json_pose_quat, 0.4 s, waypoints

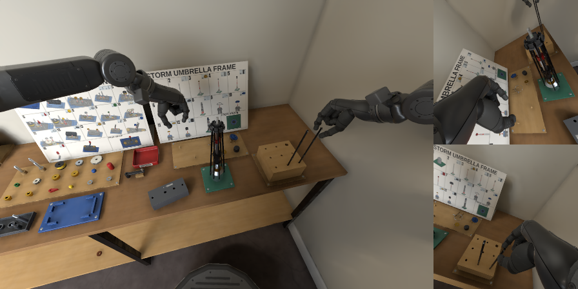R 491 -295 236, 2 31 -95, 98 17 7, 6, tips 15 31 124, 15 62 125, 6 44 74, -10 40 66, -21 39 59. L 537 138 223, 0 0 -100, -57 82 0, 20, tips 15 -22 124, 15 -71 125, 6 -44 75, -10 -41 66, -21 -39 59. Base. Head 1 44. Camera 111 1 592, 67 1 -74, 2 -100 0
{"right": {"position": [0.491, -0.295, 0.236], "rotation": [0.094, -0.634, -0.758, -0.126], "gripper": 0.006, "thumb": [0.015, 0.031, 0.124], "index": [0.015, 0.062, 0.125], "middle": [0.006, 0.044, 0.074], "ring": [-0.010, 0.040, 0.066], "little": [-0.021, 0.039, 0.059]}, "left": {"position": [0.537, 0.138, 0.223], "rotation": [0.000, -0.298, 0.955, -0.002], "gripper": 0.020, "thumb": [0.015, -0.022, 0.124], "index": [0.015, -0.071, 0.125], "middle": [0.006, -0.044, 0.075], "ring": [-0.010, -0.041, 0.066], "little": [-0.021, -0.039, 0.059]}, "base": [0.000, 0.000, 0.000], "head": [0.019, 0.766]}

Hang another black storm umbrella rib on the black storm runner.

{"right": {"position": [0.491, -0.296, 0.235], "gripper": 0.000, "thumb": [0.015, 0.035, 0.124], "index": [0.015, 0.057, 0.125], "middle": [0.006, 0.044, 0.075]}, "left": {"position": [0.537, 0.139, 0.223], "thumb": [0.015, -0.021, 0.125], "middle": [0.006, -0.043, 0.074], "ring": [-0.010, -0.041, 0.067]}, "head": [0.017, 0.765]}
